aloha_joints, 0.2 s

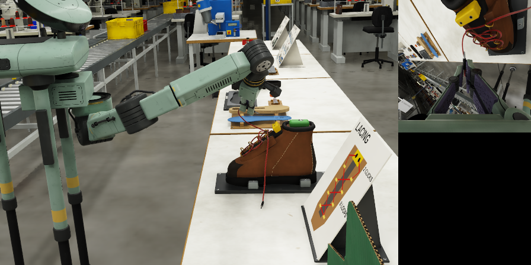R joints 67 107 -73 65 -36 104 48, 721 -156 260, 0 68 -73, -51 -63 -59, 5. Torso joints 617. Base. Camera 463 -1659 647, 7 95 -29, 100 -8 -5
[1.177, 1.869, -1.282, 1.142, -0.623, 1.819, 0.831, 0.04, 0.617, 0.000, 0.000, 0.000]

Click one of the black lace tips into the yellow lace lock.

[1.240, 1.743, -1.250, 1.149, -0.489, 1.729, 0.946, 0.00, 0.617, 0.000, 0.000, 0.000]
